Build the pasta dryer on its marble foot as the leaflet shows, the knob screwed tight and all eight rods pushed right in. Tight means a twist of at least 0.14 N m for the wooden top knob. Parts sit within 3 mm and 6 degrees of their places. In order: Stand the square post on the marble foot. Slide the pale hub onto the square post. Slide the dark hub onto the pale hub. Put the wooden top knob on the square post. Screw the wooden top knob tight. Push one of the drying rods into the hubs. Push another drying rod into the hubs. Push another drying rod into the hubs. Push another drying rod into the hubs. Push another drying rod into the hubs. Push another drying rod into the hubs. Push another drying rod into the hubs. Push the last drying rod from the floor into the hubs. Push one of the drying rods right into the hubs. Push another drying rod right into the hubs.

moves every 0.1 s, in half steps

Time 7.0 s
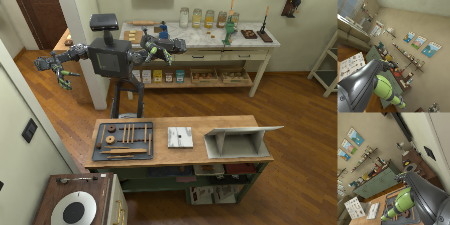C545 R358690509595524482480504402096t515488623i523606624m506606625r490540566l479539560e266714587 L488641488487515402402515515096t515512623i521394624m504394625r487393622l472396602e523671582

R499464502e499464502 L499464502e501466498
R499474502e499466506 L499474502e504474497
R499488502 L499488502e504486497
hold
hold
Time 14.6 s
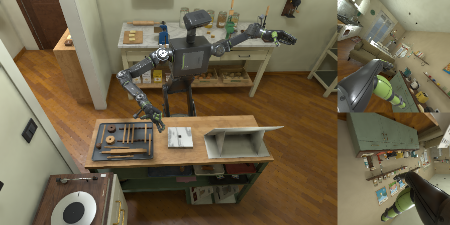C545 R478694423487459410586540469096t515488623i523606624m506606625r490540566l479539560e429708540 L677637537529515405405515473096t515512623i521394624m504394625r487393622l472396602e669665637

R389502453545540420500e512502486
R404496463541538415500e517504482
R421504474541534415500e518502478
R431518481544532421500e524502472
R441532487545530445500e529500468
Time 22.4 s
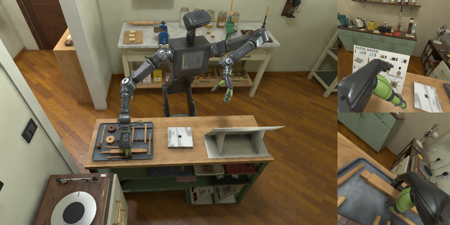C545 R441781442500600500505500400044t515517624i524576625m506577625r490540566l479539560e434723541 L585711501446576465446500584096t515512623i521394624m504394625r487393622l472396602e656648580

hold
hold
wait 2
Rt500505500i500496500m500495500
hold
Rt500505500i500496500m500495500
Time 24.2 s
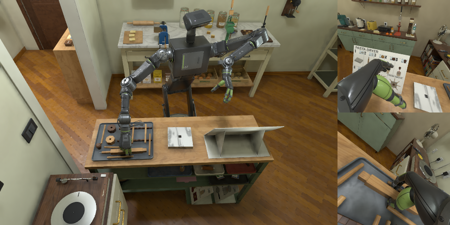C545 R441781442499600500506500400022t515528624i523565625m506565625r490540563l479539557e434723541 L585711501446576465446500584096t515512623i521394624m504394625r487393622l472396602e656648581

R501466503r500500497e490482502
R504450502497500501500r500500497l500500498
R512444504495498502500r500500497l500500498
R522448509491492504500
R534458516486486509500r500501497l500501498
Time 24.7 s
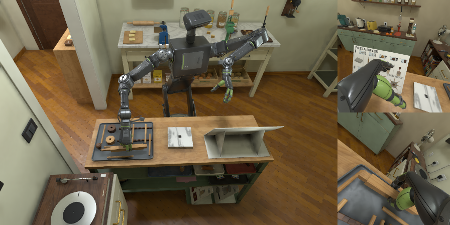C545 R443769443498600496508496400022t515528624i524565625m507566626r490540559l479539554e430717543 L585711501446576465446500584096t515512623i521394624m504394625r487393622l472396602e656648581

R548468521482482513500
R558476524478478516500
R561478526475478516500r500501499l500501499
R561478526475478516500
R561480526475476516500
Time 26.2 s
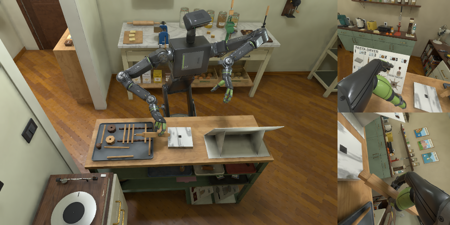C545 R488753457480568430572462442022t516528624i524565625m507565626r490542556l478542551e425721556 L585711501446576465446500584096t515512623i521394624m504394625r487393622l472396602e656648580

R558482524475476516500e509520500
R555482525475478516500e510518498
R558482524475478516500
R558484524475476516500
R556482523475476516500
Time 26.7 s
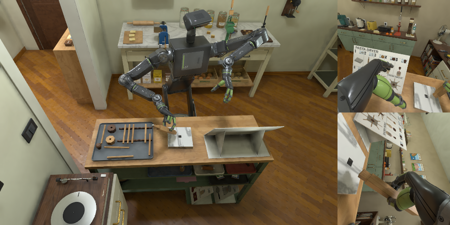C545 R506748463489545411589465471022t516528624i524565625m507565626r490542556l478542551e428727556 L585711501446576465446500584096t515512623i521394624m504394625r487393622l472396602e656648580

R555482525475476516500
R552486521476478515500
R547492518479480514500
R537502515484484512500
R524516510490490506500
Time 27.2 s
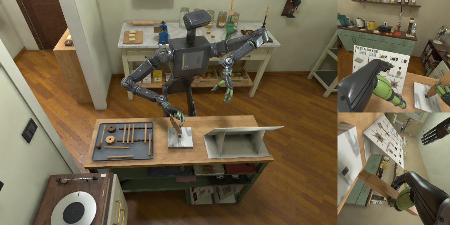C545 R520746467502526403597476495022t516528624i524565625m507565626r490542556l478542551e431733555 L585711501446576465446500584096t515512623i521394624m504394625r487393622l472396602e656648580

R512522507495494502500
R504520505
R501512503
hold
hold
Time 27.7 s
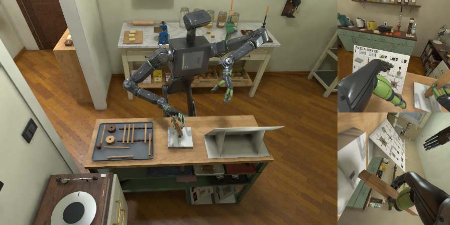C545 R522750468504523403597476499022t516528624i524565625m507565626r490542556l478542551e434737557 L585711501446576465446500584096t515512623i521394624m504394625r487393622l472396602e656648580

hold
R498498504499502502500
R498502504496502503500
R497504505495504502500
R495504504t502529489m498484493r500501500
R495504504497504501500
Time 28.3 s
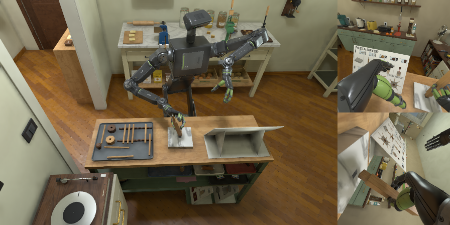C545 R521751468502521402597477497022t516528624i524565625m506565625r490542556l478542551e435739559 L585711501446576465446500584096t515512623i521394624m504394625r487393622l472396602e656648580

R495506504496504503500
R498506504
R499506502497502501500
R499506502
R498502499
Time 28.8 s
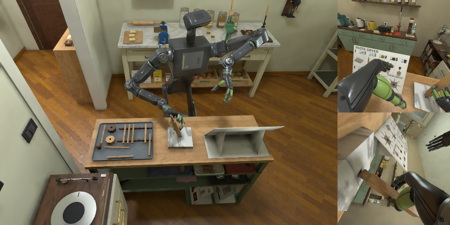C545 R520754468499519402598478495022t516528624i523565625m505565625r490543556l478542551e436742562 L585711501446576465446500584096t515512623i521394624m504394625r487393622l472396602e656648580

R496498498
R500498500496500503500
R503498504492500507500t501529489i499486496m500485493
R506498510491500509500
R508498511491500509500
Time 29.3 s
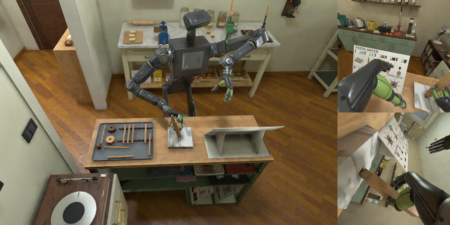C545 R520754468498515401598482496022t516528624i524565625m505565625r490543556l478542551e437744562 L585711501446576465446500584096t515512623i521394624m504394625r487393622l472396602e656648580

R508500511491500509500
R508500511491500509500
R508502511491500509500
R509502509492500507500
R509502509492500507500e505506503
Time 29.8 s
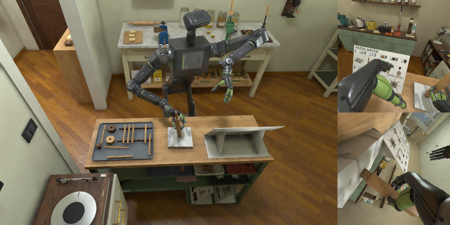C545 R522754470498506400599489497022t516528624i524565625m505565625r490543556l478542551e439746564 L585711501446576465446500584096t515512623i521394624m504394625r487393622l472396602e656648580

R508504511492500507500e505506503
R506504510492500507500
R506504510492500507500
R507504508492500507500
R507504508494502508500t500529489
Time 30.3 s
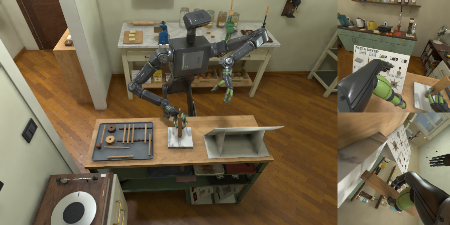C545 R524755473498499400600496498022t515528624i524565625m505565625r490543556l478542551e440748566 L585711501446576465446500584096t515512623i521394624m504394625r487393622l472396602e656648580

R506504510494502508500
R507504508493500505500
R505508507
R502508505499500502500
R501508503
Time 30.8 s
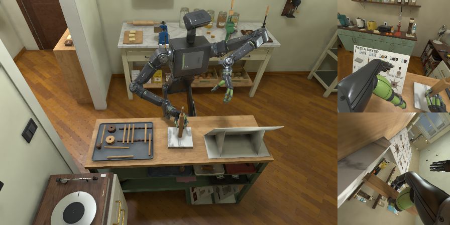C545 R526757474497495400600500497022t515528624i524565625m505565625r490543556l478542551e442750568 L585711501446576465446500584096t515512623i521394624m504394625r487393622l472396602e656648580

R501508503
R501508503
R501508503
R499506502
R499506502
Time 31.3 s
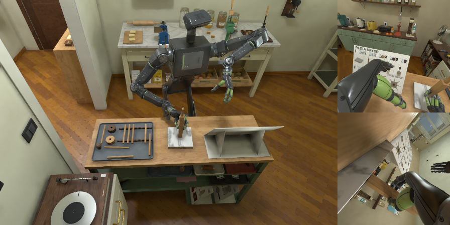C545 R526760474498495400600500498022t514528624i524565625m505565625r490543556l478542551e444752569 L585711501446576465446500584096t515512623i521394624m504394625r487393622l472396602e656648580

hold
hold
Rt502526491i498488496m500486494
Rt501512497i499494499m501494498
Rt500499500i500501500m500501500
Rt500498500i500503500m500503500
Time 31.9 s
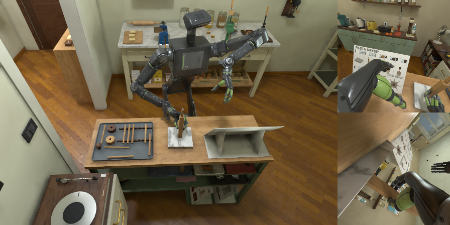C545 R526760474497495400600500497024t514527624i524566625m505566626r490543556l478542551e444753570 L585711501446576465446500584096t515512623i521394624m504394625r487393622l472396602e656648580

Rt500496500i500505500m499504500
Rt501488500i500513500m500512500r500498502l500499501
Rt501476500i500523500m500523500r500499504l501498505
Ri500520500m501521500l500499503
Rr500499506l501498505
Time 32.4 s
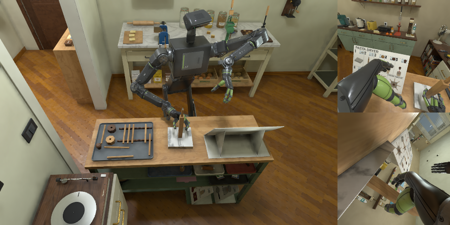C545 R526760474497495400600500497060t515509625i524585626m505584626r490541559l478540554e444753570 L585711501446576465446500584096t515512623i521394624m504394625r487393622l472396602e656648580

Rl501499504
Rr500499505l501499504
Ri500501500r500500502
Rr500500502
R500496504l500500501
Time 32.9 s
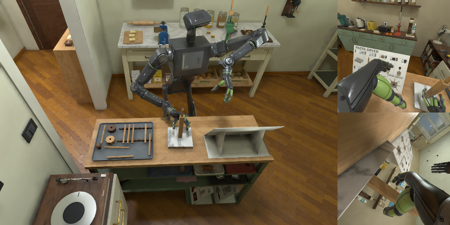C545 R526760474497495400600500497076t515501624i524592626m506592626r490540566l479539559e444753570 L585711501446576465446500584096t515512623i521394624m504394625r487393622l472396602e656648580

R501494507
R500488518
R499480531
R497474539502502496500
R495470543502502492500
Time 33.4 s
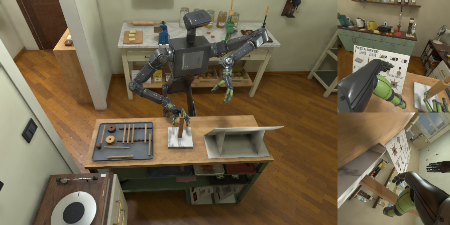C545 R526757480497495400600499497076t515501624i524592626m506592626r490540566l479539560e441750571 L585711501446576465446500584096t515512623i521394624m504394625r487393622l472396602e656648580

R488476539505504487500
R481484531507510479500
R477490526510512473500
R474492523510512469500e504508548
R472494519510512469500e505506546
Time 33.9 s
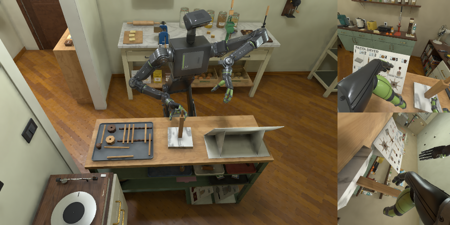C545 R520753489488506401596476487076t515501624i524592626m506592626r490540566l479539560e439751582 L585711501446576465446500584096t515512623i521394624m504394625r487393622l472396602e656648580

R466496516510514469500e505506546
R460496511511514467500e502502544
R455496508512512468500
R448496504511512470500 L499498502
R444496502510514469500
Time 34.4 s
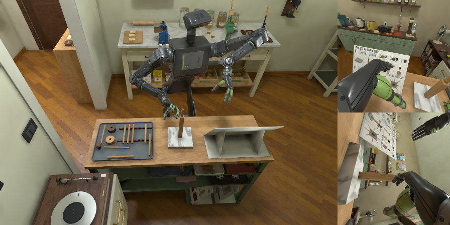C545 R507753491481521404582450473076t515501624i524592626m506592626r490540566l479539560e439750593 L585711501446576465446500584096t515512623i521394624m504394625r487393622l472396602e656648580

R443496501511514467500
R444496499512514468500
R444496499511514470500
R444496499510512469500
R443494501511512467500
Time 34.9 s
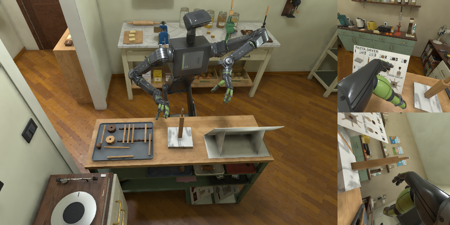C545 R491753491479538410559432458076t515501624i524592626m506592626r490540566l479539560e436745602 L585711501446576465446500584096t515512623i521394624m504394625r487393622l472396602e656648580

R443494501512514468500e488480523
R444496499511514470500e490480519
R442498499511514470500e491482520
R442498499512514468500e491482520
R442496499511514467500e489480517
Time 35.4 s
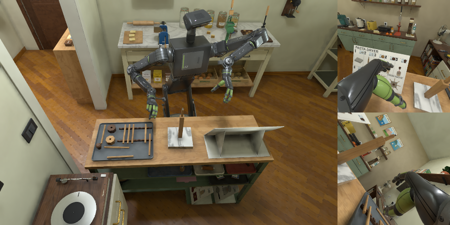C545 R477753491482552417533424445076t515501624i524592626m506592626r490540566l479539560e433740608 L585711501446576465446500584096t515512623i521394624m504394625r487393622l472396602e656648580

R440494493510514469500e487480511
R438496490511512470500e485478503
R438496485511512470500e481474497
R438498481511514470500
R437498478512514468500
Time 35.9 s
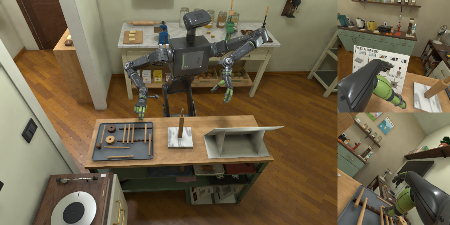C545 R460753488491565424502424435076t515501624i524592626m506592626r490540566l479539560e429733609 L585711501446576465446500584096t515512623i521394624m504394625r487393622l472396602e656648580

R437496478512514468500
R438496481511514470500e474466484
R436496480511512470500e475462482
R436496480511512470500e476462481
R436498480511514470500
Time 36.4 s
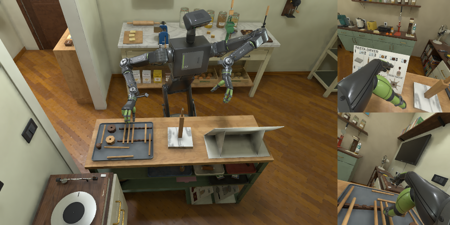C545 R441753482506574433470438428076t515501624i524592626m506592626r490540566l479539560e422724604 L585711501446576465446500584096t515512623i521394624m504394625r487393622l472396602e656648580

R436498480511514470500e484474483
R436496480511514470500e489480483
R438498481512514468500e488480480
R438500481511512467500e487476477
R441504478510512469500e487476468
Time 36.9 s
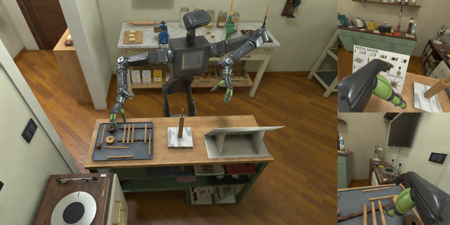C545 R423754476522577440445459427076t515501624i524592626m506592626r490540566l479539560e418717599 L585711501446576465446500584096t515512623i521394624m504394625r487393622l472396602e656648580

R445510475511514470500e487476464
R451518474512514468500e489478458
R456524472512512468500e490478454
R459528471511512470500e492476446
R460530472511514470500e493466444
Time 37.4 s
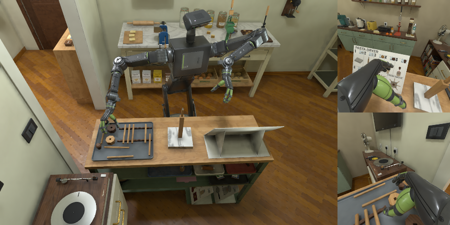C545 R411760468539574445428487432076t515501624i524592626m506592626r490540566l479539560e415710587 L585711501446576465446500584096t515512623i521394624m504394625r487393622l472396602e656648580

R467534478510512473500e496466444
R476540485509508480500e500470445
R484534492504506488500e503480456
R490524497501504494500e506494472
R497512501
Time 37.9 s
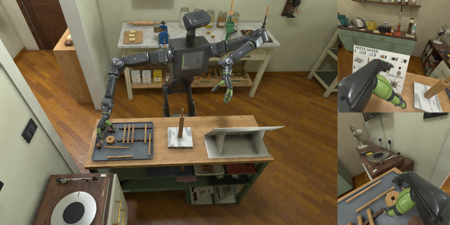C545 R406770464546570446423500436076t515501624i524592626m506592626r490540566l479539560e414703574 L585711500446577465446500584096t515512623i521394624m504394625r487393622l472396602e656648581

hold
hold
hold
R503510499501502503500
R502520496
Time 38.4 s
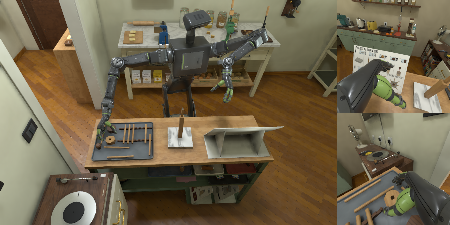C545 R405772464545571446423500436076t515501624i524592626m506592626r490540566l479539560e414702572 L585711501446576465446500584096t515512623i521394624m504394625r487393622l472396602e656648581

R502524496
R503526499e506524492 Le496500498
R499524502e505558521 Le499498497
R506530501e507574524 Le499498497
R508524502e512556516
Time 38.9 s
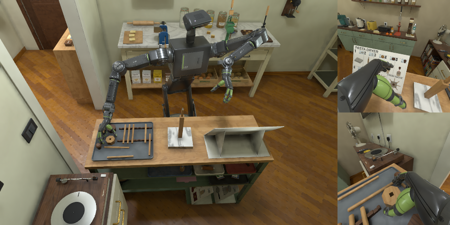C545 R405780463544571445422500437076t515501624i524592626m506592626r490540566l479539560e416709570 L585711501446576465446500584096t515512623i521394624m504394625r487393622l472396602e656648581

R505514503e509534509
R504504502e504516505
Re501504503
hold
hold
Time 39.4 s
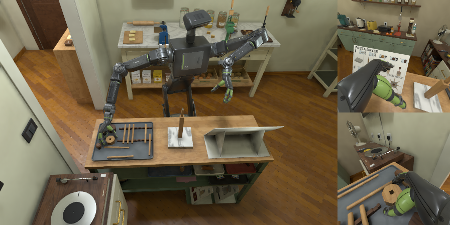C545 R405781463544571445423500437076t515501624i524592626m506592626r490540566l479539560e417713571 L585711501446576465446500584096t515512623i521394624m504394625r487393622l472396602e656648581

hold
hold
Rt500505500i500496500m501495500
hold
Rt500505500i500496500m500495500
Rt500505500i500496500m500495500
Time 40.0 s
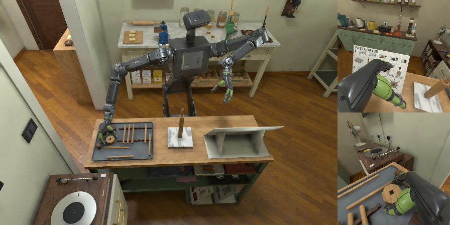C545 R405781463544571445423500437067t515506624i524588626m506587626r490540566l479539560e417713571 L585711501446576465446500584096t515512623i521394624m504394625r487393622l472396602e656648580

Rt500505500i500496500m500495500
Rt500504500i500495500m500495500
Rt500504500i500495500m500495500
Rt500504500i500495500m500494500
Rt500499500i500495500m500499500
Rt500499500i500495500
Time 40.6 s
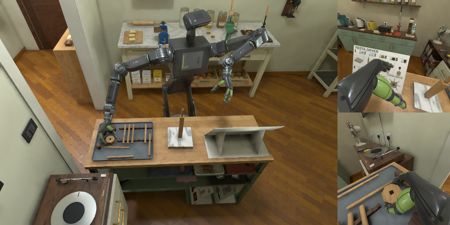C545 R405781463544571445423500437056t515509624i524580626m506580626r490540566l479539560e417713571 L585711501446576465446500584096t515512623i521394624m504394625r487393622l472396602e656648580

Rt500506500i500498500m500496499
Rt501520498i499494499m500490497r500500498l500500498
Rt502531495i499489498m500486496r500500497l501500497
Rt502532494i499486498m499485496
R502494501t502532494i499485498m499483496r500500497l501501497
R501486503r500500497
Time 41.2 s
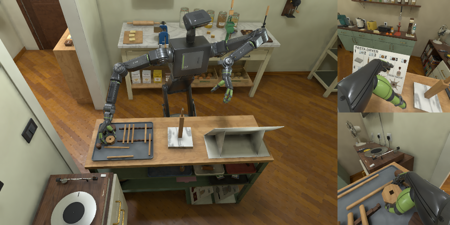C545 R405781463544571445423500437052t515512624i524579625m506579625r490540563l479539556e417713571 L585711501446576465446500584096t515512623i521394624m504394625r487393622l472396602e656648580

R498474504t502532493l500500498e492460489
R501464503r500500497l500500498e487428477
R511458501e493456496 Le498498499
R521452502501498498500r500501497l500501498e495524543
R530444507500500500500e500562568
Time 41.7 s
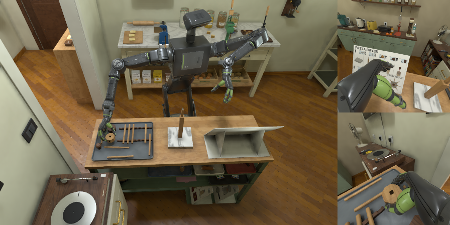C545 R408773463546571447424501435052t515512624i524579625m506579626r490540559l479540553e415706573 L585711500446576465446500584096t515512623i521394624m504394625r487393622l472396602e656648580

R543436509
R567436506r500501498l500501498
R583442506499498502500
R588442506500496500500
R587444508r499502499e503510506
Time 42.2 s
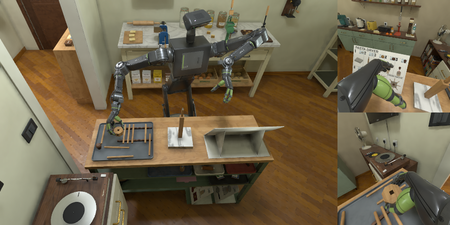C545 R425757465545571446424500436052t515512624i524579625m506579626r490542556l478541551e417718584 L585711501446576465446500584096t515512623i521394624m504394625r487393622l472396602e656648580

R588446508498496499500e501502498
R588444508
R590442509500496500500
R590444509500496500500
R588446508500496500500e495476468
